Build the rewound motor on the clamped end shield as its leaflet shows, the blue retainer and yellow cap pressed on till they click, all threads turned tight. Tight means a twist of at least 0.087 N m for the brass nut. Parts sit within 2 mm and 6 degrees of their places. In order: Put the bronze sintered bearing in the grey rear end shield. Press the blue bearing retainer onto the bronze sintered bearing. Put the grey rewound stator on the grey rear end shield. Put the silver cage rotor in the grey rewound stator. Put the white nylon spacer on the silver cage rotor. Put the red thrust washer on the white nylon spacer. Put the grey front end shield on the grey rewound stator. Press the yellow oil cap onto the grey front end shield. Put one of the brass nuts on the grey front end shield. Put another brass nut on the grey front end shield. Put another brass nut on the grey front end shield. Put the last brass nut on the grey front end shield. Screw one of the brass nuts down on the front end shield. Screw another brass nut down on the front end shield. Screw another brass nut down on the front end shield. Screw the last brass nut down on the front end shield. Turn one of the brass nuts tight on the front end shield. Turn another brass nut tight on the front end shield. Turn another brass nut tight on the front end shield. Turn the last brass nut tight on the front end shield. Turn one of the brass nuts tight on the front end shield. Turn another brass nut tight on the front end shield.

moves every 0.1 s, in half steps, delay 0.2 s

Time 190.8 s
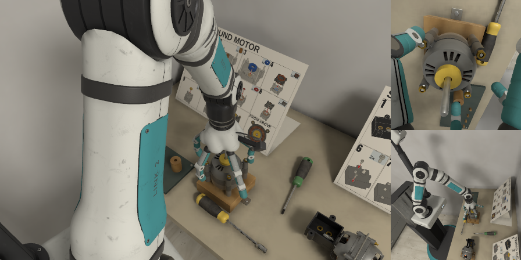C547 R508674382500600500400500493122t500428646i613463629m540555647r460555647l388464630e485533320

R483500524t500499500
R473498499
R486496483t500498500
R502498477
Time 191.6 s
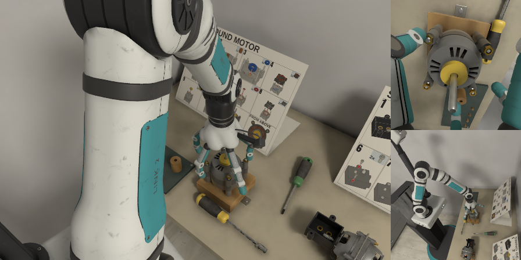C547 R508674384500600500400500493123t500426646i613463629m540555647r460555647l388464630e485533321

R516498513t500508500
R501498533t500503500
R485500523t500499500
R474498500
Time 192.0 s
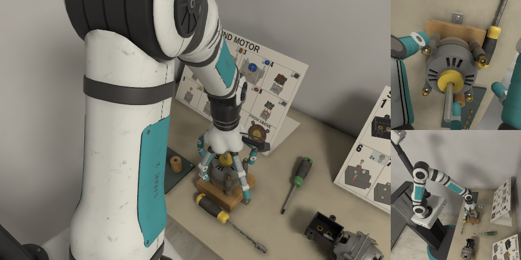C547 R510674383500600500400500494118t500434647i613463629m540555647r460555647l388464630e486534321

R486496486t500498500
R502498477
R503500475
R497500474t500504501
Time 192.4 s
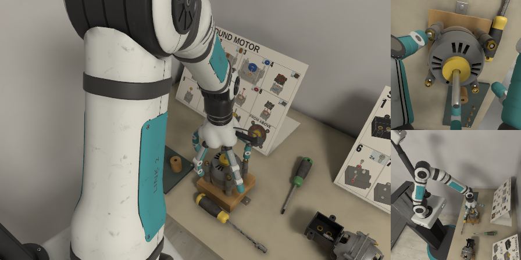C547 R507674386500600500400500493121t500430646i613463629m540555647r460555647l388464630e485534322

R508500478t500507501
R520498486t500510501
R516498513t500509501
R502498534t500503500
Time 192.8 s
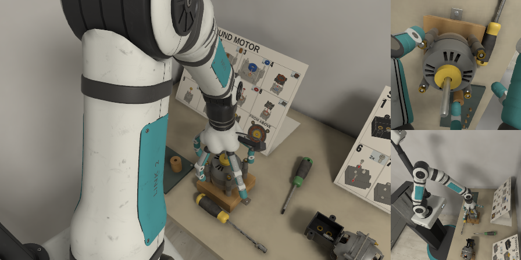C547 R508674382500600500400500493122t500428646i613463629m540555647r460555647l388464630e485533320

R483500524t500499500
R473498499
R486496483t500498500
R502498477
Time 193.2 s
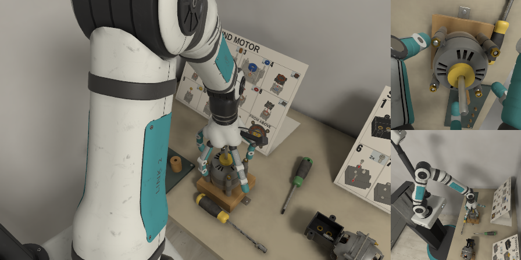C547 R509674387500600500400500494118t500434647i613463629m540555647r460555647l388464630e486535323

R503500475
R497500474t500504500
R508500478t500507500
R520498486t500510501
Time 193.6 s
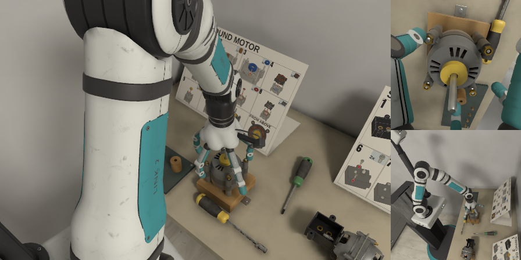C547 R508674384500600500400500493123t500426646i613463629m540555647r460555647l388464630e485533321

R516498513t500508501
R505500535t500503500
R499500527t500499500
hold
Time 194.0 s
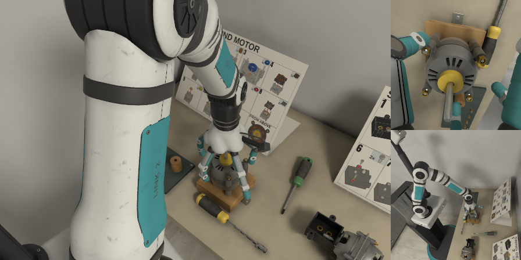C547 R510674383500600500400500494118t500434647i613463629m540555647r460555647l388464630e486534321

Rt500498500
hold
R497498497
R485498494
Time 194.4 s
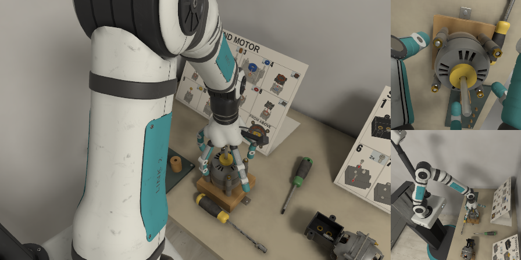C547 R510674387500600500400500494119t500433647i613463629m540555647r460555647l388464630e486535323

R474498490
R486498486
R502498480
R503498475
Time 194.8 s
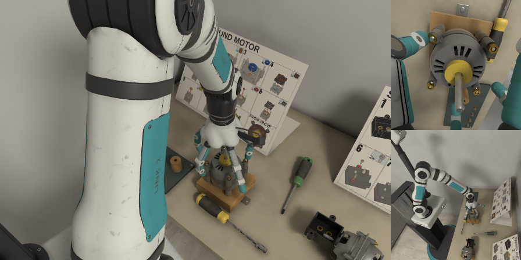C547 R507674386500600500400500494120t500431647i613463629m540555647r460555647l388464630e485534323

R497500474t500505500
R506500479t500508501
R520500489t500510501
R516498513t500509501
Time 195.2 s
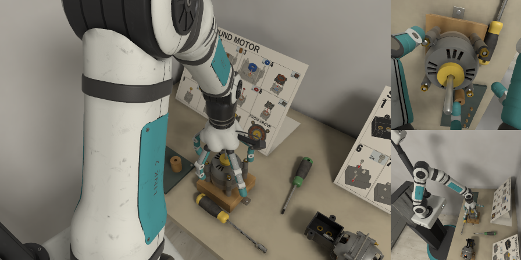C547 R508674383500600500400500493124t500425646i613463629m540555647r460555647l388464630e485533321

R504498533t500505500
R497500525t500501500
Rt500499500
Rt500496500
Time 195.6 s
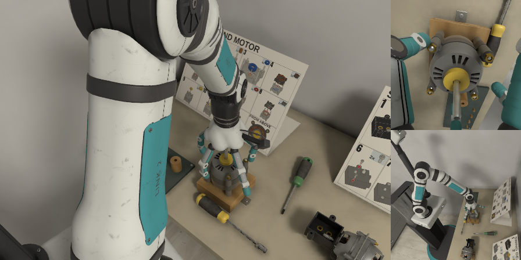C547 R510674386500600500400500494117t500435647i613463629m540555647r460555647l388464630e486535323

hold
R500494497
R502476499500508500500
R503460497500518500500
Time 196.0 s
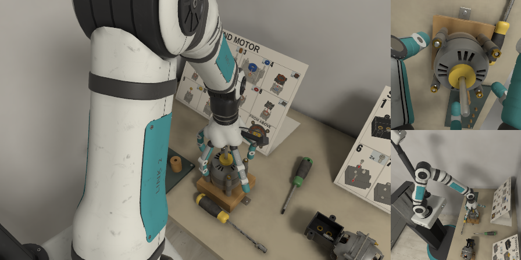C547 R510674387500600500400500494119t500433647i613463629m540555647r460555647l388464630e486535323

R503468495502542499500
R505486493500568500500
R506494495500578500500
R506496495500580500500
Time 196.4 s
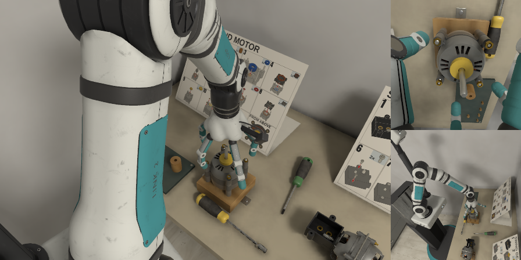C547 R511668386500600500401500511119t500432647i613463629m540555647r460555647l388464630e485533319

R505498493501580502500
R506498492501580502500
R506498492500580500500
R505498493500578500500
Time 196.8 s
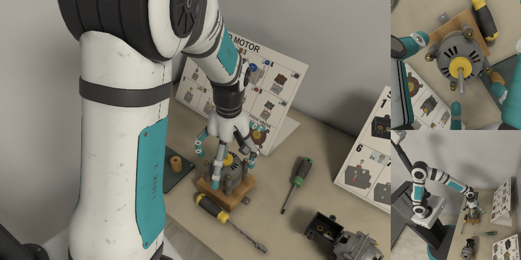C547 R512668386500600500426500567119t500432647i613463629m540555647r460555647l388464630e485532319

R505504493500574500500
R505512493500566500500
R503524495500540500500
R500528500
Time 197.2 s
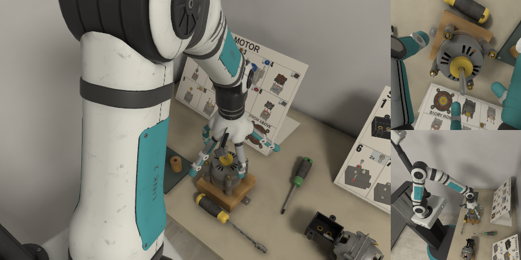C547 R513668385500600500476500597119t500432647i613463629m540555647r460555647l388464630e486532319

R499518514
R495504525
R488500510500500500500
R482498491
